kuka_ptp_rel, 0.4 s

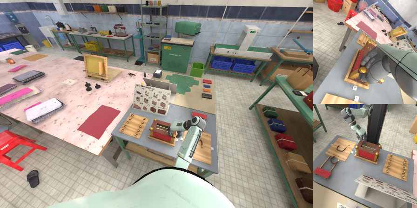R joints 8 15 97 40 -110 -79, 538 58 159, 0 0 -100, 7 100 0, 29, tips 19 32 149, 31 80 150, 8 81 150, -14 48 79. Torso joints 767. Base. Head 23 46. Camera 103 32 940, 64 27 -72, 39 -92 0

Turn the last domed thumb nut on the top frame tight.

PTP_REL {A1 0.11, A2 -0.70, A3 0.94, A4 -0.12, A5 0.80, A6 1.02}
GRIP(17.3)
SET_thumb({thumb_x -0.1, thumb_y 7.2, thumb_z 0.0})
SET_index({index_x 0.0, index_y -7.2, index_z 0.0})
SET_middle({middle_x 0.0, middle_y -5.6, middle_z 0.1})
